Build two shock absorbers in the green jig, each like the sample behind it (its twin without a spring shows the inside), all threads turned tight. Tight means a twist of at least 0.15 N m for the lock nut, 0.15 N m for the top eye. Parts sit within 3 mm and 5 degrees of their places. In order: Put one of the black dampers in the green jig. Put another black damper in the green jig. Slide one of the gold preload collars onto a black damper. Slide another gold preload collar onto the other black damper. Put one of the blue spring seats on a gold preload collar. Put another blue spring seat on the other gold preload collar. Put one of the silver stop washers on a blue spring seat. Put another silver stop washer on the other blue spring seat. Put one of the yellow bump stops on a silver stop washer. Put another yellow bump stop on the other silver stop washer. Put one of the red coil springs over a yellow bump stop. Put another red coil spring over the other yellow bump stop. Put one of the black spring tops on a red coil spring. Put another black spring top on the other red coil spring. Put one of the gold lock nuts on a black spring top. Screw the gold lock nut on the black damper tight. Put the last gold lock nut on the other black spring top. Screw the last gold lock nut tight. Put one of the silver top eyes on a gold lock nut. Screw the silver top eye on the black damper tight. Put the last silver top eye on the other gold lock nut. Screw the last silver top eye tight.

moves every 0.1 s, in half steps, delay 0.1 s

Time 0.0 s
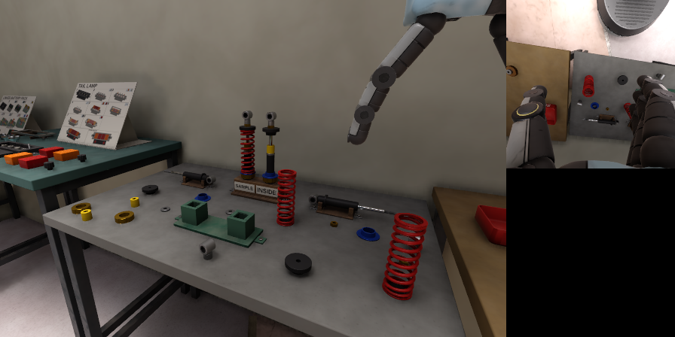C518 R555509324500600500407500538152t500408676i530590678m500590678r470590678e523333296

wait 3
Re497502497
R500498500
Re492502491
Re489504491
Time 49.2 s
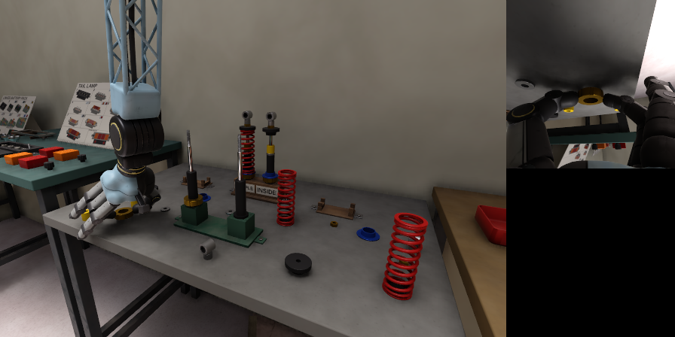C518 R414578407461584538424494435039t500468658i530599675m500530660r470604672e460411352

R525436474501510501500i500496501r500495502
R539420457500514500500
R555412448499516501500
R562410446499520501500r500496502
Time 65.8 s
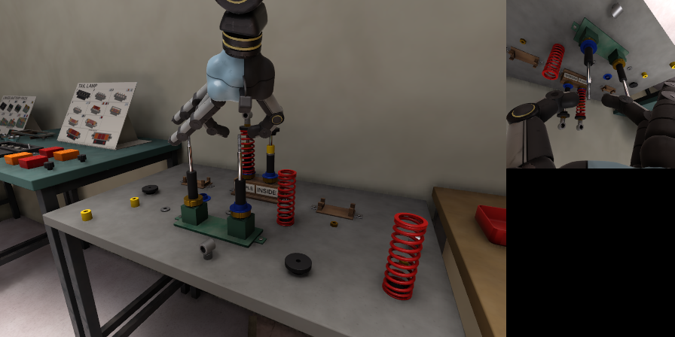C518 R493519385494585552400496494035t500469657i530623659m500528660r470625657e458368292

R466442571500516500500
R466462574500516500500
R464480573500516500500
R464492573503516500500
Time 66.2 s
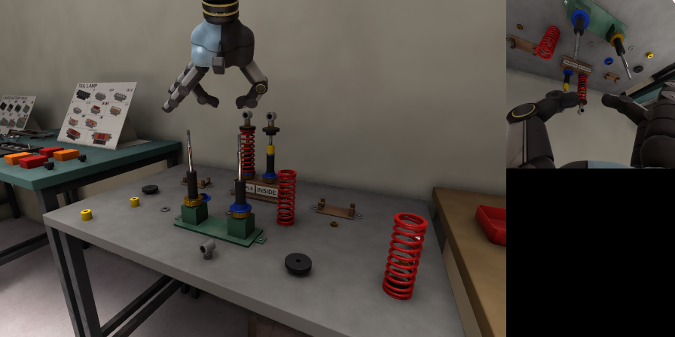C518 R486507399499585552400496506035t500469657i530623659m500528660r470625657e449366291

R463506571503516500500e480514546
R464520570501516499500e477518557
R461534570500516500500
R457550568503520500500
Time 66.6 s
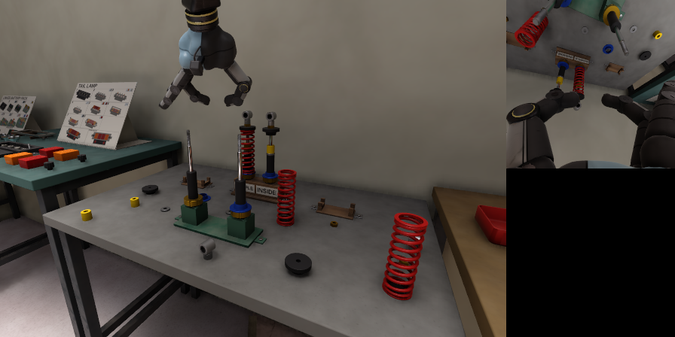C518 R478508414506585553402495518035t500469657i530623659m500528660r470625657e443369301

R456566567503524500500
R456582561503526500500
R458594554501528499500
R464604543501528499500
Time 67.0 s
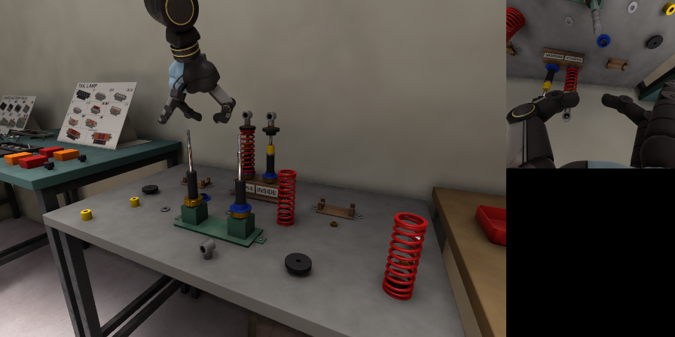C518 R469521429514585552406494534035t500469657i530623659m500528660r470625657e432378320

R465610536501526499500
R471614528501526499500
R475614523503524500500
R481612515503520500500e486578569
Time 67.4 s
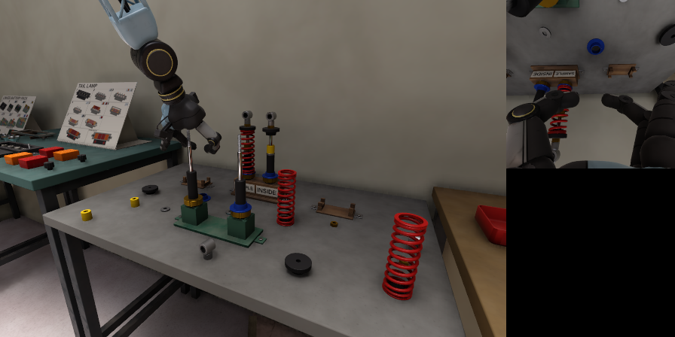C518 R462544437524584548415495552035t500470657i530623659m500528660r470625657e416395339

R490604510501516499500e489574561
R490580507501512499500
R497554503500508500500
R503526500
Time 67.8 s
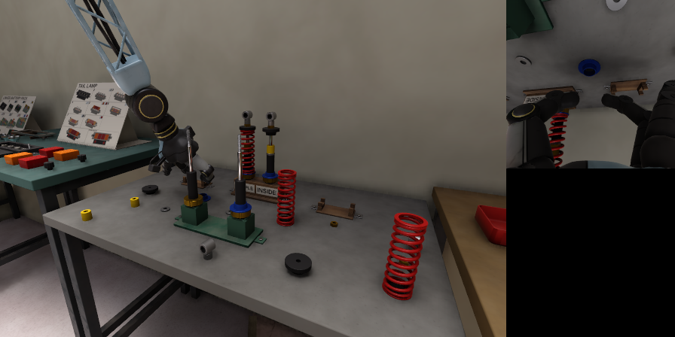C518 R458566440531584545422495563035t500470657i530623659m500528660r470625657e412411352

R501510499
hold
hold
R501512501
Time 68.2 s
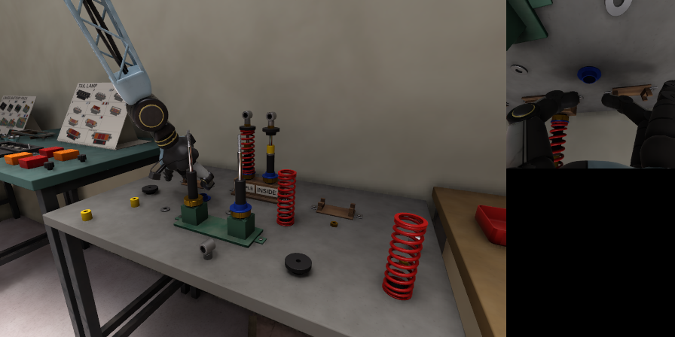C518 R458569441531584545423495564035t500470657i530623659m500528660r470625657e414413354

R503526503501500501500
R503540503
R504544502
R500536500e521524519
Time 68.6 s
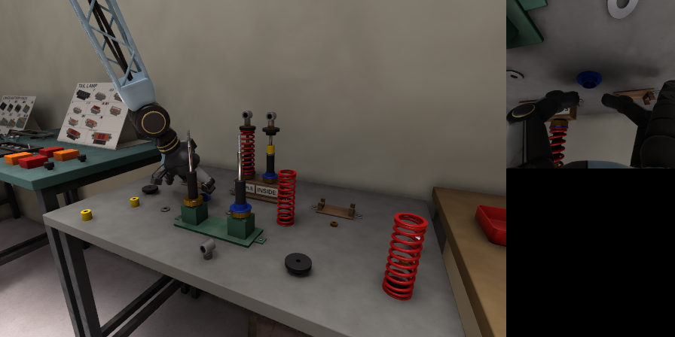C518 R459574441531584545423494564035t500470657i530623659m500528660r470625657e419416357

R500522500t500502500i500502498m500499500
R499512499t500506500m500495500
R500506500t500509500m500492500
Rt500503500m500497500
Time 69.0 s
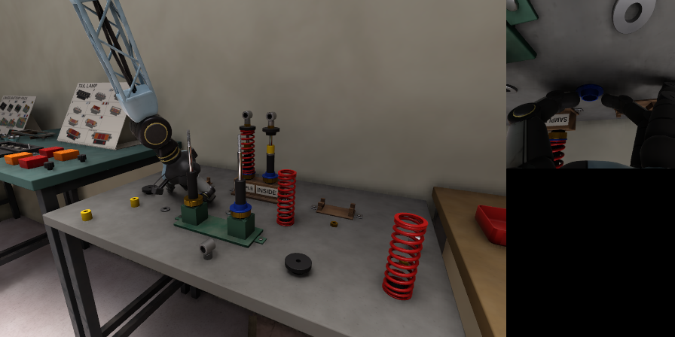C518 R459580441531584545423494564032t500471657i530622659m500527660r470625657e422420360

Rt500501499i500501499m500497498r500498501
Rt500502498i500498502m500495497r500495504
Rt500503498i500496503m500494497r500494505
Rt500504499i500495504m500494498r500492506
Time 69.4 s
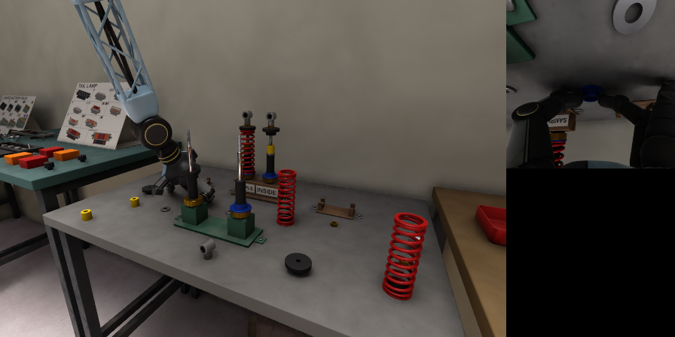C518 R459581441531584546423494564023t500475657i530622660m500522658r470622659e423420360

Rt500505499i500495504m500493498r500492506
Rt500506498i500496503m500492497r500492506
Rt500507497i500496503m500490496r500492505
R504500499t500507497i500496503m500489496r500492505
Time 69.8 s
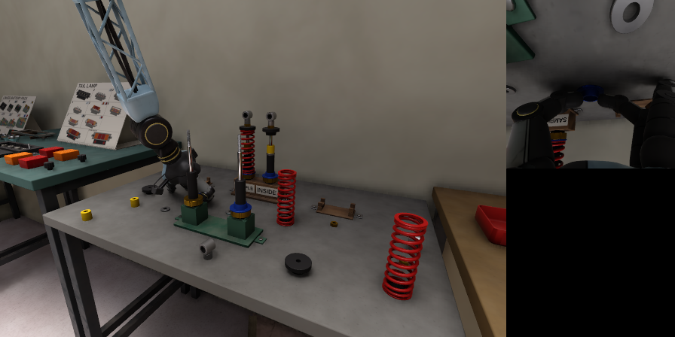C518 R459580441530584546423493563022t500476658i530617663m500521659r470614666e424419360

R504496499t500508496i500496503m500488495r500492505
R501494499t500509496i500496503m500487495r500493504
R499490499i500497502m500486494r500493504
R501484499
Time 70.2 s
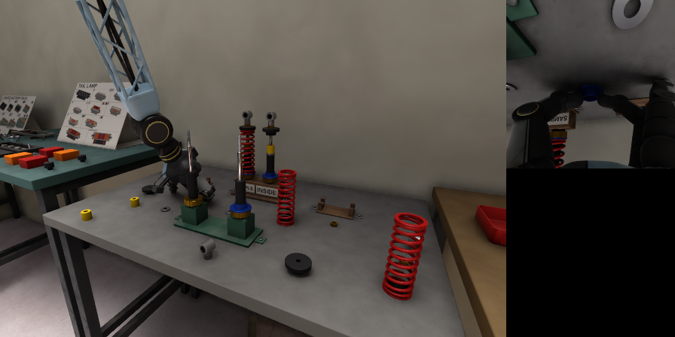C518 R459579441530584546423493563022t500476658i530612668m500521660r470604671e424418359

R501470499499498499500t500511495i500499501m500484492r500495503
R500454497t500508496m500489494r500495503
R500426494500494500500t500505498i500501499m500493497r500495502
R502402487500490500500
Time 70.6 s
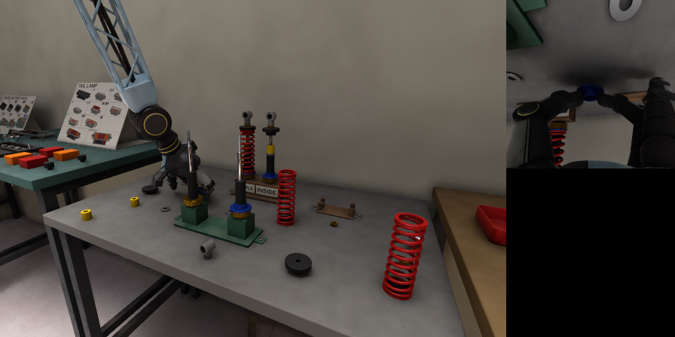C518 R459573441530584546422494563021t500476658i530608670m500521660r470598675e420414356

R503386480500488500500t500506497i500499500m500492496
R502382473499486499500t500507496i500497502m500490495
R505382468499484499500t500508496i500495503m500489495
R504384460500484500500t500509496i500495503m500487494
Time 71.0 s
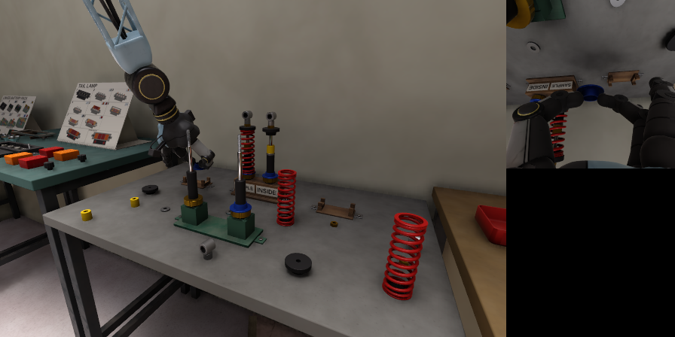C518 R459550437526583548417494555021t500476658i530607671m500521660r470594676e418397342

R506388451500484500500t500510495i500498501m500486493
R506394439500482500500i500498501m500484492e505426398
R506410425499484499500t500511494i500498501e518430394
R508426412497486500500e527438395
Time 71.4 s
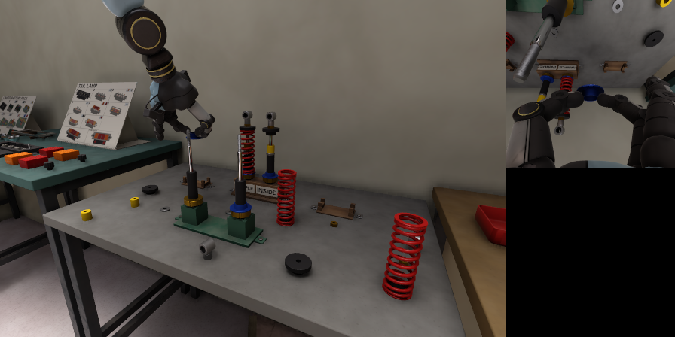C518 R459525427520583552410494544021t500476659i530603673m500521660r470595676e420380321

R505450404497488500500i500498501e539444396
R505470404500490500500e552456409
R506496431500494500500
R504510460499496501500
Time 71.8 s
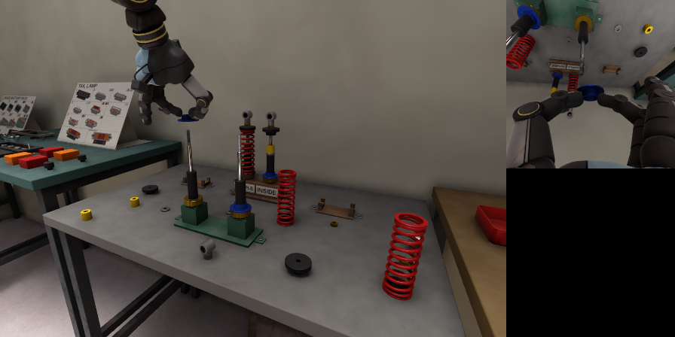C518 R460514408515583554407494535021t500476659i530601674m500521660r470595676e429368299

R502514482t500509495i500498501m500486493
Rt500506497m500491496r500499501
Rt500505497m500492496
hold
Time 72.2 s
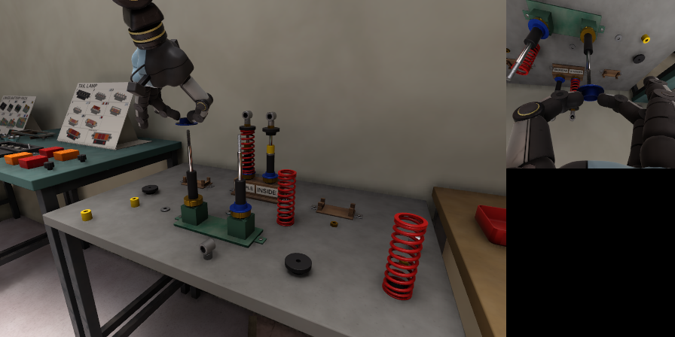C518 R461515402514583553406494534021t500476659i530599675m500521660r470595676e436367295

Ri500499500
R501500499
R500502500
R501510499i500497501r500501499
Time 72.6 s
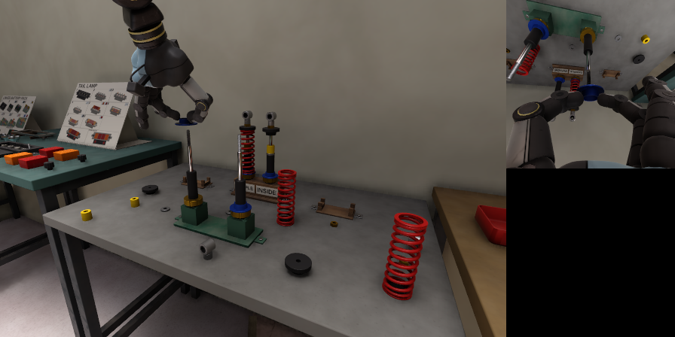C518 R461515402514584553406494533021t500476658i530598675m500521660r470594677e436367296

R504520499
R504528499e531508521
R501536499
R497544500501500499500
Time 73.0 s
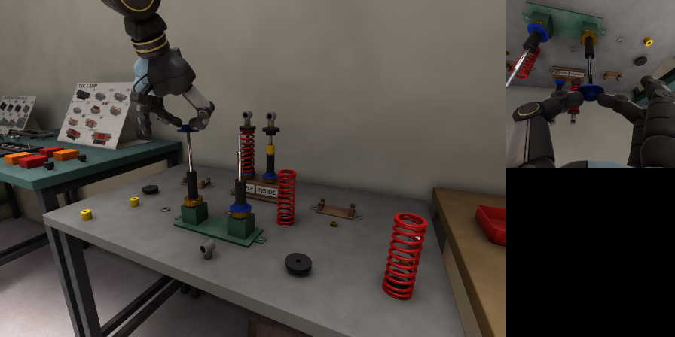C518 R462520402514584553406494534021t500476658i530595676m500521660r470594676e440368298

R500550500
R500558500
R500560500
R500550500e557528540
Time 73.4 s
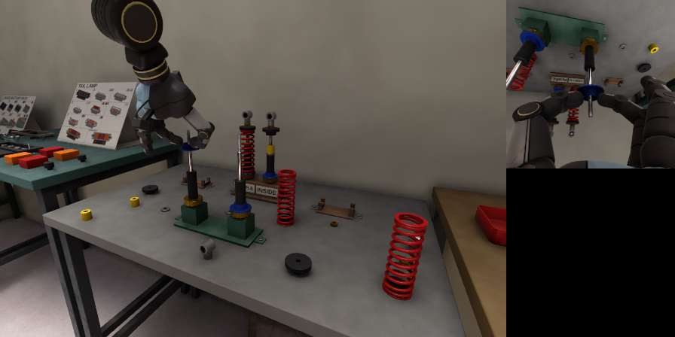C518 R462532402515583553406495534021t500476658i530595676m500521660r470595676e449372308

R500532500e543522525
R501516499e522510512
R497504500501498501500e506502503
R499500499e501500499
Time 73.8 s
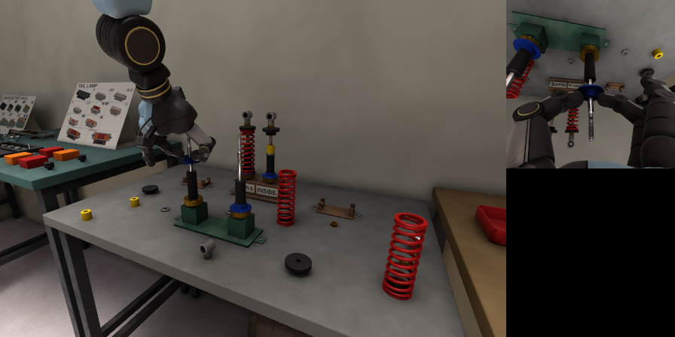C518 R462538402515583553406495534021t500476658i530595676m500521660r470595676e457377314

Re501500499
hold
hold
R500510500
